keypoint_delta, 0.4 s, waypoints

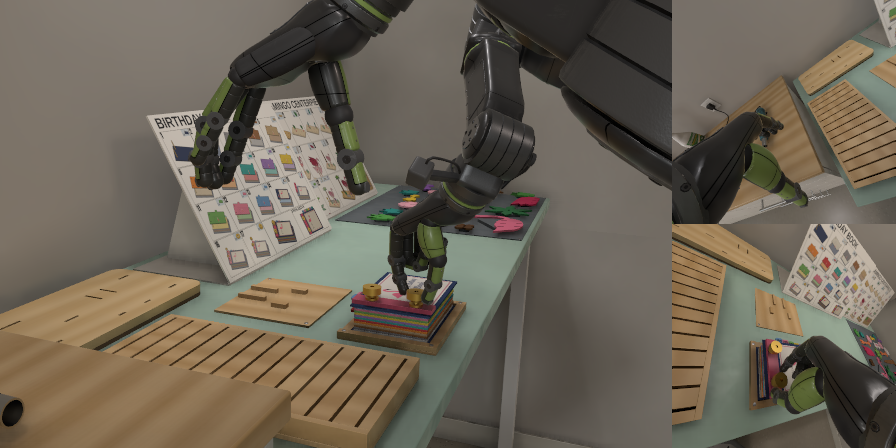R 108 283 849, 0 100 0, -60 0 80, 15, tips 15 25 124, 16 68 126, 6 43 74, -10 40 66, -22 39 60. L -38 91 557, 0 100 0, 96 0 -29, 96, tips 15 12 123, 21 -106 124, 4 -106 125, -13 -107 122, -28 -104 102. Base. Camera 331, 0 23 97, 100 -2 0

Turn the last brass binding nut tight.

R501501500507499526491499473t500504500i500494500m500500500r500500500l500500500 L500500500500500500500500500 B500500500
